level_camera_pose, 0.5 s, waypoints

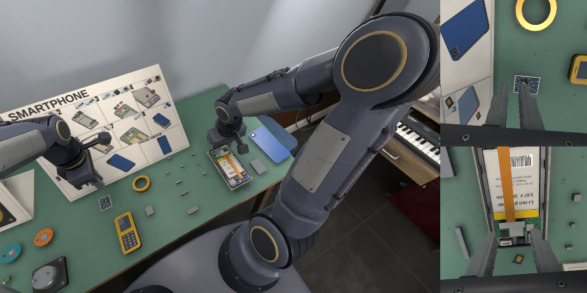R 13 574 401, -8 99 12, -86 0 -50, 39. L -355 551 265, 1 100 1, 50 0 -87, 12. Base. Camera 638, 0 82 58, 100 0 0
R503644350492599512414500450039 L411638316501600501550500413012 B500500500

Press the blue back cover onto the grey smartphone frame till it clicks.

R515639353494599509415500448084
